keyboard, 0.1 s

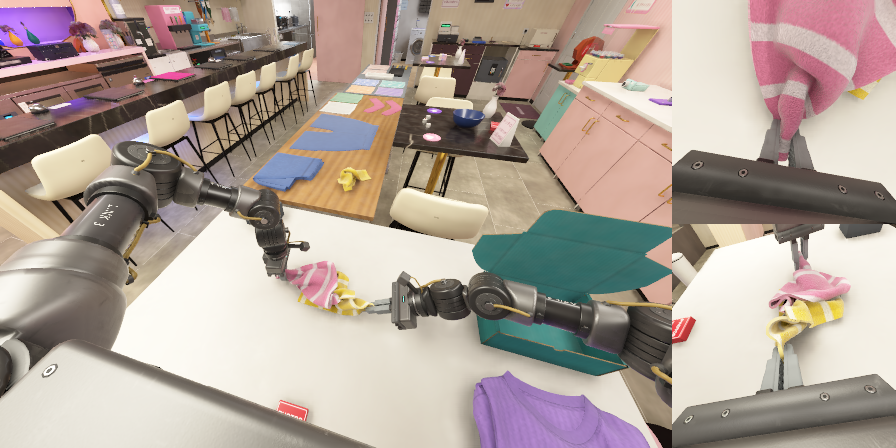R 98 612 279, -80 57 15, 19 0 98, 3. L -176 656 415, 0 100 0, -6 0 -100, 12. Base. Head 15 45. Camera 672, 0 71 71, 100 0 0

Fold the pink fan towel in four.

R> x3 L> a6 r8 w2 e1 x6
